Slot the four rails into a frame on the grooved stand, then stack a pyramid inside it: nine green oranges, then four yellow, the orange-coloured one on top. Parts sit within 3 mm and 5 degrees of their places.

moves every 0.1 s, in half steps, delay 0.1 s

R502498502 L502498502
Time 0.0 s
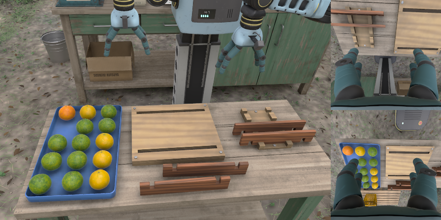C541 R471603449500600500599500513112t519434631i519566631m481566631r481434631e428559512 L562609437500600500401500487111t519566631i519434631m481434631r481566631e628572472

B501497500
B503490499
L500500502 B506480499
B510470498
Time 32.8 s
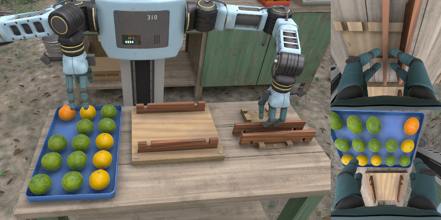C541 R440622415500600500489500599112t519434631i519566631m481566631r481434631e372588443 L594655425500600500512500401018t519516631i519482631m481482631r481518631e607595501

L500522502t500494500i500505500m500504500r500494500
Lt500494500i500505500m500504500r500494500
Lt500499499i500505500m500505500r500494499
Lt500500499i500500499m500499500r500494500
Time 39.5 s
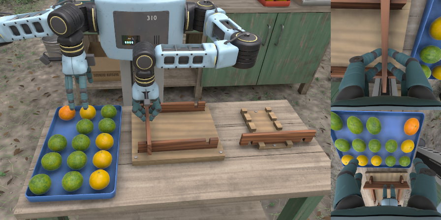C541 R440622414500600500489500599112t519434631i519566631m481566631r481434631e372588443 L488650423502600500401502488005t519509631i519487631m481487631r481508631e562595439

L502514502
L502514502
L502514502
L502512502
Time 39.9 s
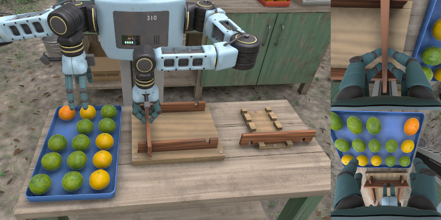C541 R440622414500600500489500599112t519434631i519566631m481566631r481434631e372588443 L488653423502600500401502488005t519509631i519487631m481487631r481509631e562596439

L502512502
L502510502
hold
hold
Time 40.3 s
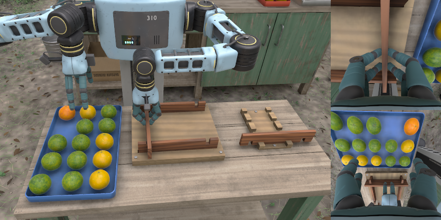C541 R440622414500600500489500599112t519434631i519566631m481566631r481434631e372588443 L488655423502600500401502488005t519509631i519487631m481487631r481509631e562597439

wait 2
Lt500491496i500517492m500517492r500484492
L500496502t500500499i500501500m500499500r500500501
L500492502t500502500i500498500m500498500r500502500
L502484502500498500500t500504500i500496500m500496500r500504500
L506466501t500511500i500490500m500490500r500512499
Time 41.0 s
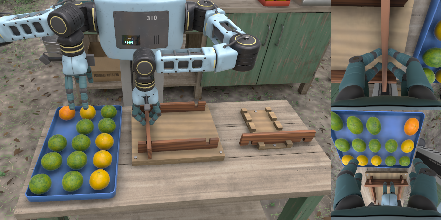C541 R440622414500600500489500599112t519434631i519566631m481566631r481434631e372588443 L488654423502600500401501488010t519511631i519485631m481484631r481511632e562597439

L516450502500494500500t500515500i500487500m500487500r500515499
L544448497500482500500t500511500i500493500m500492500r500511500
L575456494500470500500t500505500m500498500r500506500
L602476492500460500500
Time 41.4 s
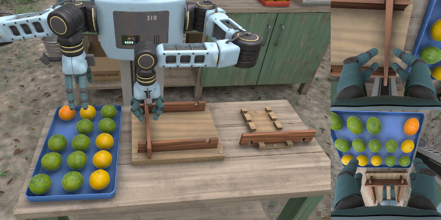C541 R440622414500600500489500599112t519434631i519566631m481566631r481434631e372588443 L491647422501600500402501483034t519525631i519475631m481474631r481524631e567594441

L614492492500454500500
L621502492500452500500
L621506492500450500500
L623506492500450500500
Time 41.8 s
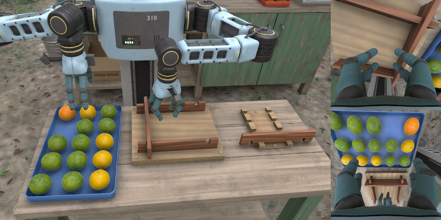C541 R440622414500600500489500599112t519434631i519566631m481566631r481434631e372588443 L507645421501600500408501462034t519525631i519475631m481475631r481525631e578594447

L621506492500450498500e574496574
L621506492500452498500
L621506492500452498500
L623508492498450498500
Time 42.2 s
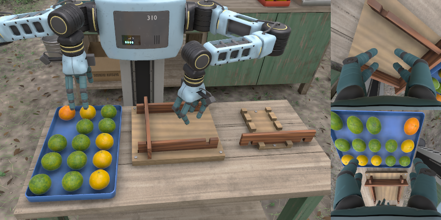C541 R440622415500600500489500599112t519434631i519566631m481566631r481434631e372588443 L526646419500600500422500438034t519525631i519475631m481475631r481525631e591594459

L623508492498450500500
L621508492498450500500
L621506492500452500500
L621506492500452498500
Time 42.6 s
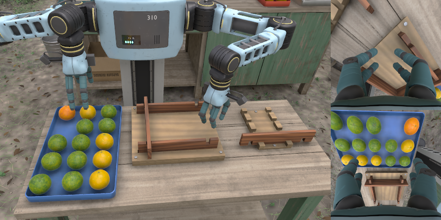C541 R440622415500600500489500599112t519434631i519566631m481566631r481434631e372588443 L546648417500600500442500419034t519525631i519475631m481475631r481525631e600595472

L621506490500452498500
L619506491500452498500
L619506491500450500500
L619506491498450500500
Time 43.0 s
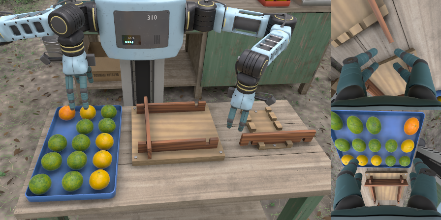C541 R440622415500600500489500599112t519434631i519566631m481566631r481434631e372588443 L566649415500600500466500406034t519525631i519475631m481475631r481525631e604595482

L621506492498450500500
L617506491498452498500
L608506493500456498500
L589506495500464498500
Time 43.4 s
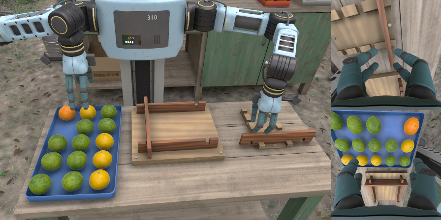C541 R440622415500600500489500599112t519434631i519566631m481566631r481434631e372588443 L587650413499600500496500400034t519525631i519475631m481475631r481525631e605596488

L564504496500474498500
L537504498
L516504500498492498500
hold
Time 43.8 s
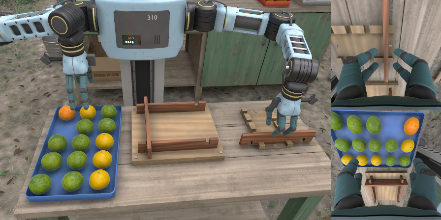C541 R440622414500600500489500599112t519434631i519566631m481566631r481434631e372588443 L597651413500600500510500401034t519525631i519475631m481475631r481525631e605596489

hold
L500500502500500500500
hold
hold
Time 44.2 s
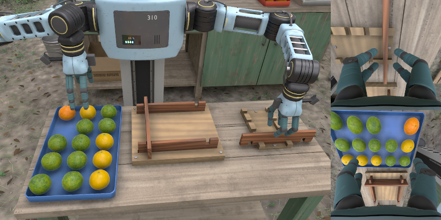C541 R440622415500600500489500599112t519434631i519566631m481566631r481434631e372588443 L598652412500600500511500401034t519525631i519475631m481475631r481525631e606596489

hold
hold
L498498502
L496498501
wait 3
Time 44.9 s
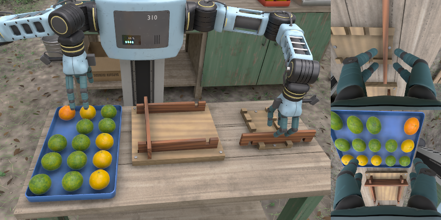C541 R440622415500600500489500599112t519434631i519566631m481566631r481434631e372588443 L598652412500600500511500401034t519525631i519475631m481475631r481525631e605596489

L497512503t500495500i500506500m500505500r500495500
L497526503
L499538504t500495500i500506500m500505500r500495500
L499542504t500495500i500506500m500505500r500495500
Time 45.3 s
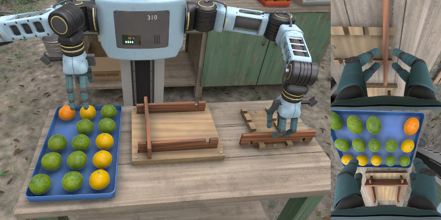C541 R440622415500600500489500599112t519434631i519566631m481566631r481434631e372588443 L598655413500600500511500401024t519521631i519480631m481479631r481521631e605596489

L499534504t500495500i500506500m500505500r500495500
L497524503t500495500i500506500m500505500r500495500
Lt500495500i500506500m500505500r500495500
Lt500495500i500506500m500505500r500495500
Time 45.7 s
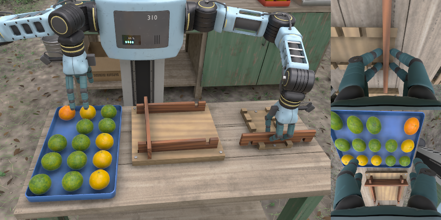C541 R440622415500600500489500599112t519434631i519566631m481566631r481434631e372588443 L598660413500600500511500401011t519514631i519487631m481485631r481515631e605597489

L500500502t500495500i500506500m500505500r500495500
Lt500501500i500500499m500505500r500495500
Lt500496498i500508496m500506497r500494497
Lt500488494i500520490m500517491r500482491
Lt500480490i500530483m500527484r500472483
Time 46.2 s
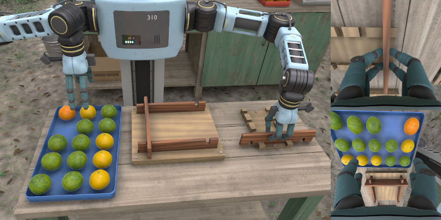C541 R440622415500600500489500599112t519434631i519566631m481566631r481434631e372588443 L598660413500600500511500401009t519513631i519488631m481488632r481513632e605597489

Lt500479489i500531481m500529482r500470481
Lt500480490m500528483r500471482
hold
L498486502r500471483e501492496
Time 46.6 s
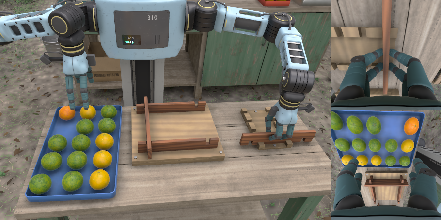C541 R440622415500600500489500599112t519434631i519566631m481566631r481434631e372588443 L598660413500600500511500401005t519511630i519489631m481489630r481511630e605597489

L498468502e500488498
L496438501500502500500
L493406503500506500500
L480396506500514500500
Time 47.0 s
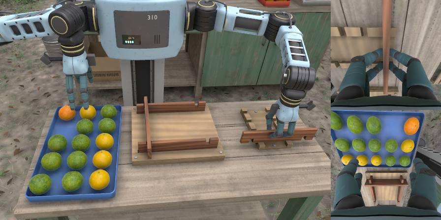C541 R440622414500600500489500599112t519434631i519566631m481566631r481434631e372588443 L598655413500600500511500401005t519511630i519489631m481489630r481511630e606595489

L462410512500526500500
L446438515500538500500
L435466516500546500500
L431486517500548500500
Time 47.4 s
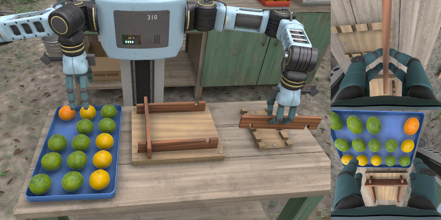C541 R440622415500600500489500599112t519434631i519566631m481566631r481434631e372588443 L592641414500600500496500400005t519511630i519489631m481489630r481511630e606593490

L431496517500548500500
L430498519500548500500
L430498519500550500500
L430498519502550500500
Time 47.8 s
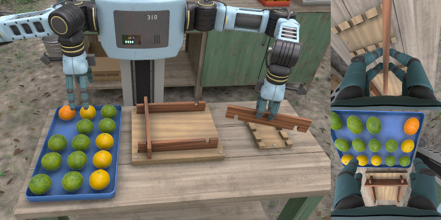C541 R440622414500600500489500599112t519434631i519566631m481566631r481434631e372588443 L582640416500600499473500404005t519511630i519489631m481489630r481511630e606593489

L431500517502550500500
L431500517502548500500
L431500517500548500500
L433500518500548500500
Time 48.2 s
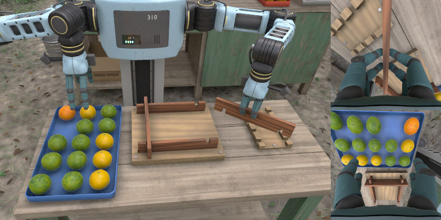C541 R440622414500600500489500599112t519434631i519566631m481566631r481434631e372588443 L571640419501600500447500415005t519511630i519489631m481489630r481511630e605594487

L433500518500550500500e493494478
L431498517500550500500e492492474
L431498517500550500500
L430498519500548500500
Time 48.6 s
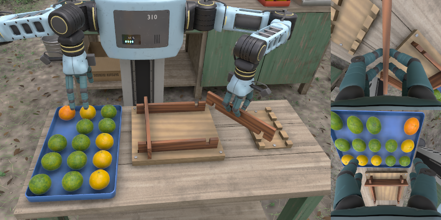C541 R440622415500600500489500599112t519434631i519566631m481566631r481434631e372587443 L560641422501600500426501433005t519511630i519489631m481489630r481511630e604593484

L432500520502548500500
L432500520502548502500
L431500517502548502500
L431500517500548502500
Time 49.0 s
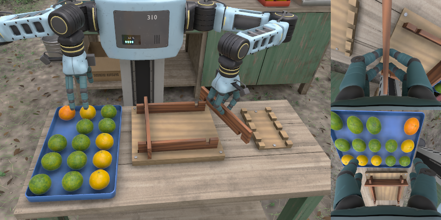C541 R440622414500600500489500599112t519434631i519566631m481566631r481434631e372588443 L549641424501600500411501455005t519511630i519489631m481489630r481511630e602593478

L433500518500550500500
L441506516500544500500
L456516513500532500500
L474522508500518500500
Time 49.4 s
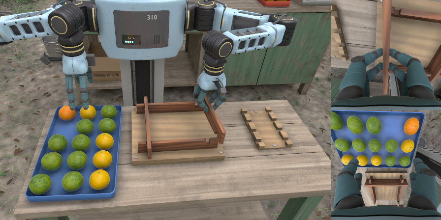C541 R440622414500600500489500599112t519434631i519566631m481566631r481434631e372588443 L538641427501600500402501481005t519511630i519489631m481489630r481511630e599593472

L489520506
L495512503
hold
hold
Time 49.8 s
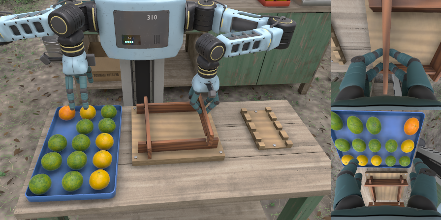C541 R440622414500600500489500599112t519434631i519566631m481566631r481434631e372588443 L535644428501600500401501489005t519511630i519489631m481489630r481511630e598594470

hold
L500500502
L501502504500500502500
L501506504
L501510504
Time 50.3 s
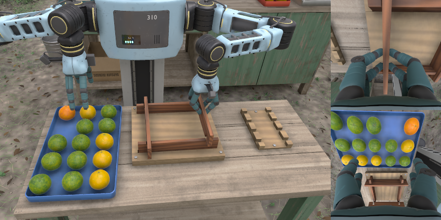C541 R440622414500600500489500599112t519434631i519566631m481566631r481434631e372588443 L535645428501600500401501489005t519511630i519489631m481489630r481511630e598594470

L501512504
L501514504
L500514502
L500514502
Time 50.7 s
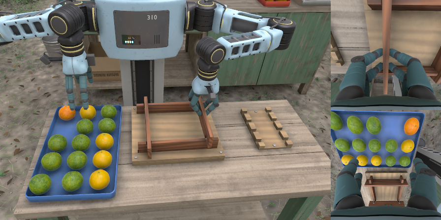C541 R440622414500600500489500599112t519434631i519566631m481566631r481434631e372588443 L535647428500600500401500489005t519511630i519489631m481489630r481511630e599595471

L500514502
L500514502
L500512502
L500512502
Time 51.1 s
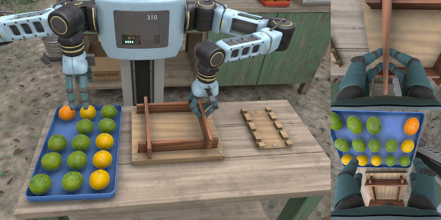C541 R440622414500600500489500599112t519434631i519566631m481566631r481434631e372588443 L535650428500600500401500489005t519511630i519489631m481489630r481511630e599596471

L500512502
L500514502
L500514502e498498498
L500514502t500482491m500529482r500471482
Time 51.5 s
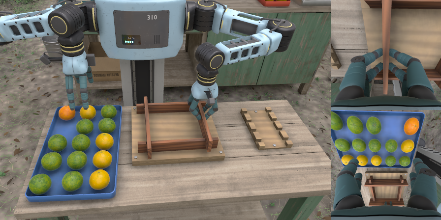C541 R440622415500600500489500599112t519434631i519566631m481566631r481434631e372588443 L535652428500600500401500489005t519511630i519489631m481489630r481511630e599597471

L500514502
L500512502
L500512502
L500514502
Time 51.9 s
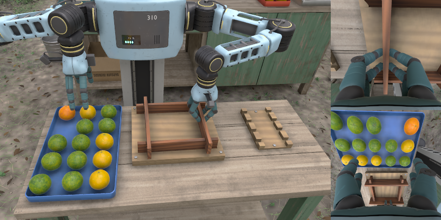C541 R440622414500600500489500599112t519434631i519566631m481566631r481434631e372588443 L535654428500600500401500489005t519511630i519489631m481489630r481511630e599596471

L500512502
L500510502
L500504502
hold
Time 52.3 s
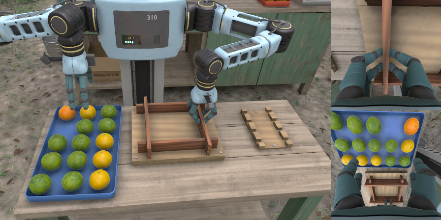C541 R440622415500600500489500599112t519434631i519566631m481566631r481434631e372588443 L535656428500600500401500489005t519511630i519489631m481489630r481511630e599597471

hold
R500506490t500512500i500488500m500488500r500512500 L500500502t500490496i500517492m500516492r500484492
R499512475 L500498502t500499500i500499500m500499500r500499500
R499524451t500511500i500489500m500489500r500511500 L500494502t500502500i500498500m500498500r500502500
R497534430t500510499i500490499m500490499r500510499 L502486502t500504500i500496500m500496500r500504500
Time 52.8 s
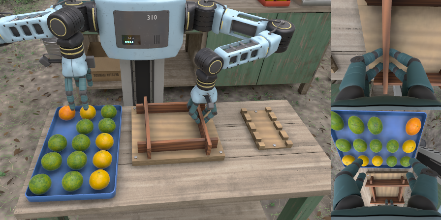C541 R440623412500600500489500599095t519445631i519556632m481556632r481444632e373588443 L535656428500600500401500489008t519512631i519488631m481487631r481512631e599597470

R497542413t500511500i500490500m500490500r500510500 L506468501500496500500t500511500i500489500m500490500r500511500
R495548403t500511500i500489500m500489500r500511500 L512450503500488500500t500524500i500476499m500477500r500523500
R494552396t500510500i500489500m500489500r500511500 L526444504500476500500t500531500i500468499m500468500r500532500
R493554392t500504500i500496500m500496500r500504500 L538448504500464500500t500533500i500465500m500464500r500535500
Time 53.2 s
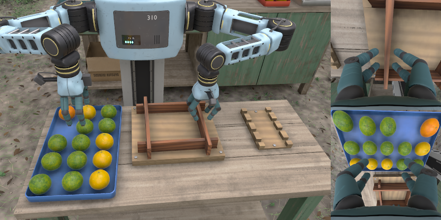C541 R439630398500600501489499599071t519458631i519544631m481544631r481456631e376591439 L536651428500600500401500485041t519530631i519472631m481473631r481527631e599596471

R494554390t500504500i500496500m500496500r500504500 L548458505500456500500
R496554390i500497500m500497500r500503500 L553466503500450500500t500512499r500515499
R496554390t500510499i500485499m500485499r500515499 L554470504500448500500t500504500i500494499
R495554394t500503500i500495500m500495500r500505500 L554470504500448500500
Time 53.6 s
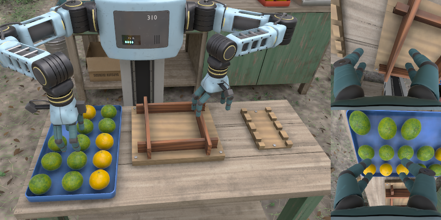C541 R439638380500600501489499599060t519463631i519539631m481539631r481461631e383594434 L544644429500600499408500462097t519557631i519444632m481443631r481556631e602594477

R495558413t500498500i500501500m500501500r500499500 L554468504500450500500
R496560434i500505500m500505500r500495500 L554468506500450500500
R496554460 L554470506500450500500
R498542481t500499500 L554470506502450498500
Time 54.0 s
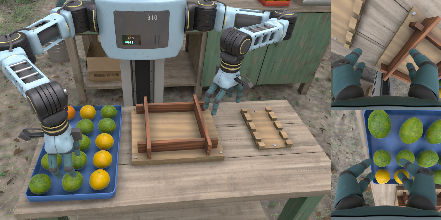C541 R438649365500600501489499599057t519463631i519536631m481536631r481463631e394597428 L554638429500600499424499435099t519558631i519442631m481442631r481558631e605593486

R499528494 L554470504502450498500
R500516498 L554470504500450498500
R500508500 L553470503500450500500
R500502502500500500500 L554470506500450500500
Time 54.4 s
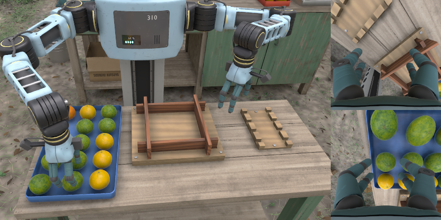C541 R438652364500600500489500599058t519463631i519537631m481537631r481463631e395599428 L562634429500600500443500418099t519558631i519442631m481442631r481558631e606592490

L554470506500450500500
L554468504500448498500
L553468503500448498500
L553470503500450500500
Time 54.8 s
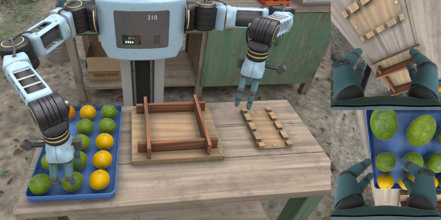C541 R438653364500600500489500599058t519463631i519537631m481537631r481463631e395599428 L571629430500600500468500405099t519558631i519442631m481442631r481558631e606592495

L553470503500450500500
L552470505500450500500
L548472505500454498500
L540476505500462498500
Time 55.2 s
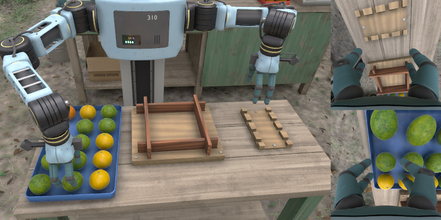C541 R438653364500600500489500599058t519463631i519537631m481537631r481463631e395599428 L580625430499600500496500400099t519558631i519442631m481442631r481558631e607592498

L526484504500474498500
hold
L503496503
hold
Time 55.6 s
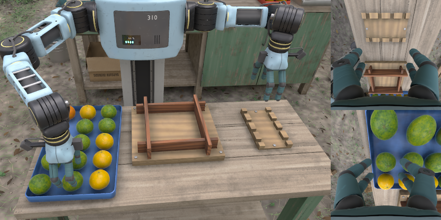C541 R438653364500600500489500599058t519463631i519537631m481537631r481463631e395599428 L584622430500600500511500401099t519558631i519442631m481442631r481558631e607592499

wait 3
R498500502
hold
hold
R497512503t500505500i500495500m500495500r500505500
R499526504
R499538504t500505500i500495500m500495500r500505500
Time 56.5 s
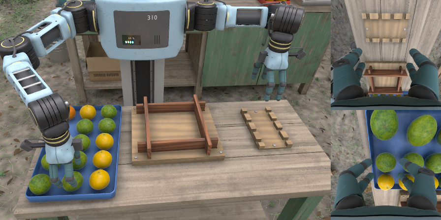C541 R438654364500600500489500599054t519465631i519535631m481535631r481465631e395599428 L584622430500600500511500401099t519558631i519442631m481442631r481558631e607592499

R502542502t500505500i500495500m500495500r500505500
R500534502t500505500i500495500m500495500r500505500
R500524502t500505500i500495500m500495500r500505500
Rt500505500i500495500m500495500r500505500
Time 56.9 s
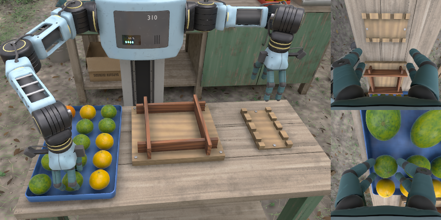C541 R438660364500600500489500599042t519471631i519530631m481530631r481470631e395602428 L584622430500600500511500401099t519558631i519442631m481442631r481558631e607592499

R498506502t500501500i500498500m500498500r500501500
Rt500504499i500493499m500493499r500506499
Rt500507498i500488497m500488497r500511497
Rt500509497i500485496m500485496r500514496
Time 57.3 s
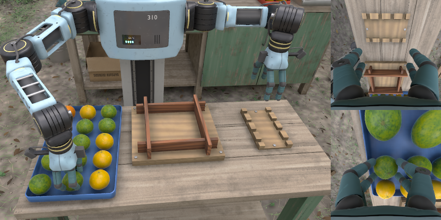C541 R438660364500600500489500599039t519473631i519528631m481528631r481472631e395602428 L584622430500600500511500401099t519558631i519442631m481442631r481558631e607592499

Rt500508498
R498492502i500487497m500487497
R497470503
R501438504
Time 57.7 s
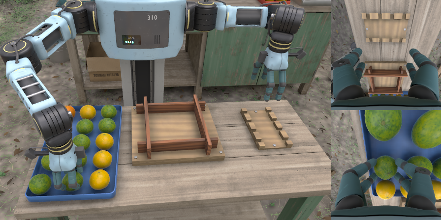C541 R438660364500600500489500599036t519474630i519526631m481527631r481474630e395602428 L584622430500600500511500401099t519558631i519442631m481442631r481558631e607592499

R508404508498500500500
R530388521496500499500
R558388535494500499500
R585412552492500500500e518460492
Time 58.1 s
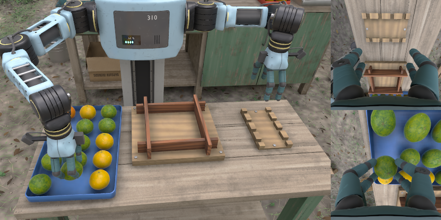C541 R441646366500600499490501599036t519474630i519526631m481527631r481474630e394597428 L584622430500600500511500401099t519558631i519442631m481442631r481558631e607592499

R607442563490500500500
R619470571488500499500
R625486575486500497500
R626492577486500497500
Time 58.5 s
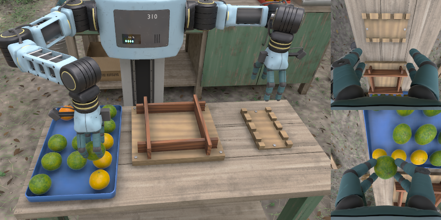C541 R458637375500600492490508599036t519474630i519526631m481526631r481474630e397592427 L584622430500600500511500401099t519558631i519442631m481442631r481558631e607591499

R628494578486500497500
R628496578486500497500
R628496578486498497500
R626496577486498497500
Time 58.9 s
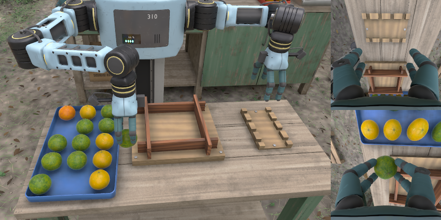C541 R479636387501599484490516598036t519474630i519526631m481526631r481474630e406592424 L584622430500600500511500401099t519558631i519442631m481442631r481558631e607591499

R626494577486500497500
R626494577486500497500 L498498502
R626494577486500497500
R627502575486500497500
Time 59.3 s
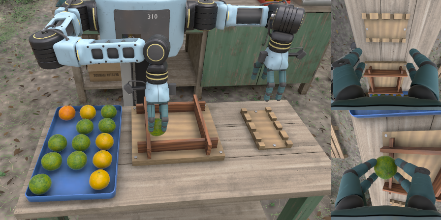C541 R500635398501597477490523597036t519474630i519526631m481526631r481474630e421590422 L584622430500600500511500401099t519558631i519442631m481442631r481558631e607591499

R626514571486500497500
R614538560488500497500
R595568543491498496500
R568582527493498496500
